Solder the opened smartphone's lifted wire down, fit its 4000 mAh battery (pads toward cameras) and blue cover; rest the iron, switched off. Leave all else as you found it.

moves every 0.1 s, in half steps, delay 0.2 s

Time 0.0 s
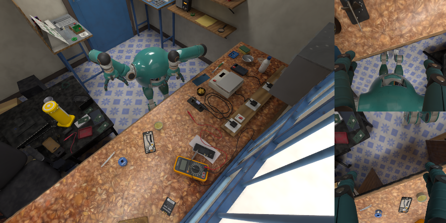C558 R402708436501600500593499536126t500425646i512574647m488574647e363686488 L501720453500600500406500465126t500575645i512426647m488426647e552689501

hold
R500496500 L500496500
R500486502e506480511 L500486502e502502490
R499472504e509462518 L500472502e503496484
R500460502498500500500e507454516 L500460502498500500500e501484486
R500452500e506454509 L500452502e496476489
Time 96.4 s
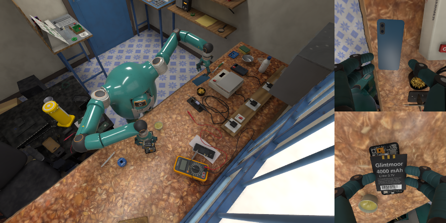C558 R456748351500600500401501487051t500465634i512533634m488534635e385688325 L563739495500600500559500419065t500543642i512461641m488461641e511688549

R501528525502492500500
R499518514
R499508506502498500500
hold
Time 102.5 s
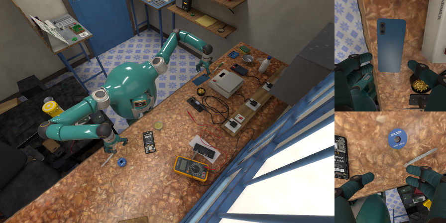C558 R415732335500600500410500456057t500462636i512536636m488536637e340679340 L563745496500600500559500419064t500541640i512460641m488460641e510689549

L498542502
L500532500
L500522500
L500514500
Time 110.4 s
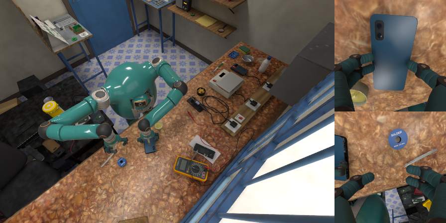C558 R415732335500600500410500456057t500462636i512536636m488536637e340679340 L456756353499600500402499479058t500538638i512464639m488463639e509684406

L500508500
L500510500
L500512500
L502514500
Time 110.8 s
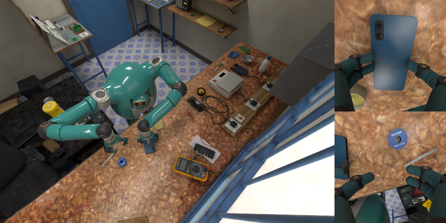C558 R415732335500600500410500456057t500462636i512536636m488536637e340679340 L456757353499600500402499479058t500538637i512463638m488463638e509684406

L502516500
hold
hold
L500508500
L500504500
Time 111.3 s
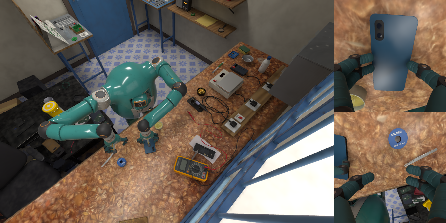C558 R415732335500600500410500456057t500462636i512536636m488536637e340679340 L456757353499600500402499479058t500538637i512463638m488463638e509685405

L502500500
L502496500
hold
hold
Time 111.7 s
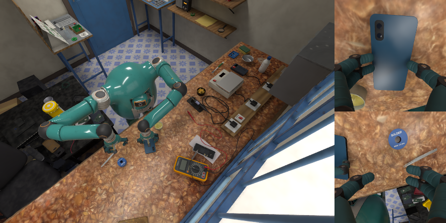C558 R415732335500600500410500456057t500462636i512536636m488536637e340679340 L456757353499600500402499479058t500538637i512463638m488463638e509684405

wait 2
Lt500497499i500502500m500502500
L500500500t500500499i500499500m500499500
Lt500502502i500498502m500498502
L500498500t500503504i500497504m500497504
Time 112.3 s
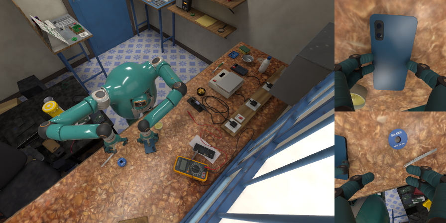C558 R415732335500600500410500456057t500462636i512536636m488536637e340679340 L456757353499600500402499479058t500538637i512463639m488463639e509684406

L500492500t500505508i500494508m500494508
L500484500t500509507i500491507m500491507
L500472500i500493504m500493504
L500458502
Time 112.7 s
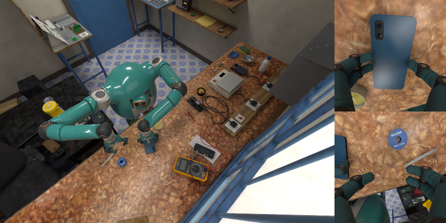C558 R415732335500600500410500456057t500462636i512536636m488536637e340679340 L456755353499600500402499479067t500542643i512458644m488458644e509683406

L503440507t500502500
L507428516
L519434538
L531448559
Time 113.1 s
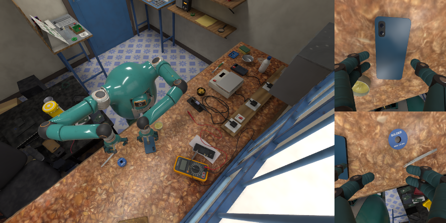C558 R415732335500600500410500456057t500462636i512536636m488536637e340679340 L457744354499600500402499479079t500549646i512453647m488452647e510677408

L537462569e551464549
L536470566
L529476557
L523482547
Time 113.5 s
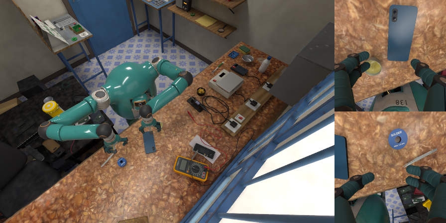C558 R415732335500600500410500456057t500462636i512536636m488536637e340679340 L463733367499600500402499479079t500549646i512452647m488452647e521669419

L517486536
L513490525
L508496512
hold
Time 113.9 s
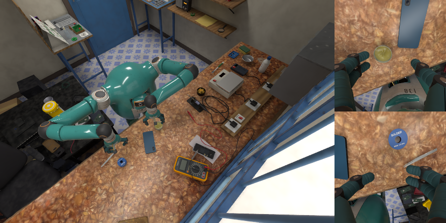C558 R415732335500600500410500456057t500462636i512536636m488536637e340679340 L468729377499600500402499479079t500549646i512452647m488452647e527667425

L500500500
hold
hold
hold
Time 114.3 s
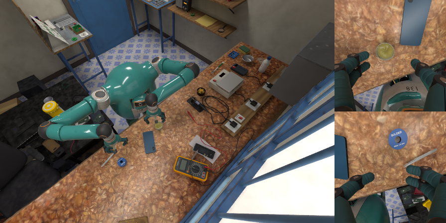C558 R415732335500600500410500456057t500462636i512536636m488536637e340679340 L469729378499600500402499479079t500549646i512452647m488452647e527667426

hold
hold
hold
hold
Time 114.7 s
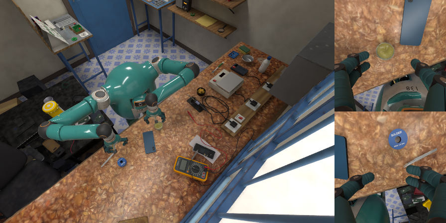C558 R415732335500600500410500456057t500462636i512536636m488536637e340679340 L469729378499600500402499479079t500549646i512452647m488452647e527667426

hold
hold
hold
hold
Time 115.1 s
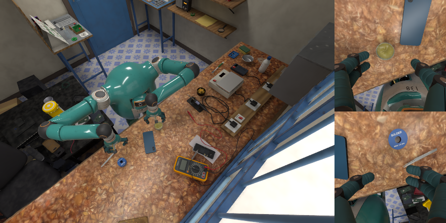C558 R415732335500600500410500456057t500462636i512536636m488536637e340679340 L469729378499600500402499479079t500549646i512452647m488452647e527667426

done
